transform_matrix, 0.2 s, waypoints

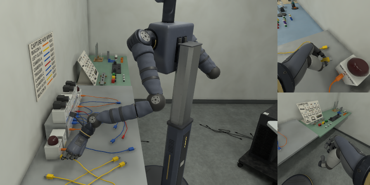R 264 -371 241, 19 49 -85, 93 -37 0, 17, tips 17 24 106, 17 69 108, 6 43 74, -10 40 66, -21 39 60. L 129 678 56, 52 25 -81, 54 -84 9, 0, tips 16 -35 124, 16 -60 126, 5 -40 64, -9 -38 59, -20 -38 54. Base. Camera -666 1125 776, 57 -72 -40, -77 -64 5
right matrix: 0.314 0.930 0.191 0.264 0.793 -0.367 0.486 -0.371 0.522 -0.001 -0.853 0.241; gripper: 0.017; thumb: 0.017 0.024 0.106; index: 0.017 0.069 0.108; middle: 0.006 0.043 0.074; ring: -0.010 0.040 0.066; little: -0.021 0.039 0.060
left matrix: 0.659 0.540 0.524 0.129 0.486 -0.837 0.251 0.678 0.574 0.090 -0.814 0.056; gripper: 0.000; thumb: 0.016 -0.035 0.124; index: 0.016 -0.060 0.126; middle: 0.005 -0.040 0.064; ring: -0.009 -0.038 0.059; little: -0.020 -0.038 0.054
base: 0.000 0.000 0.000

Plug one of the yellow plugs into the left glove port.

right matrix: 0.314 0.930 0.191 0.264 0.793 -0.367 0.487 -0.371 0.523 -0.002 -0.853 0.241; thumb: 0.016 0.024 0.106; index: 0.016 0.070 0.108; middle: 0.007 0.043 0.074; ring: -0.010 0.041 0.066; little: -0.021 0.039 0.059
left matrix: 0.666 0.597 0.448 0.151 0.569 -0.794 0.212 0.637 0.483 0.114 -0.868 0.073; thumb: 0.021 -0.075 0.102; index: 0.024 -0.019 0.102; little: -0.019 -0.038 0.055
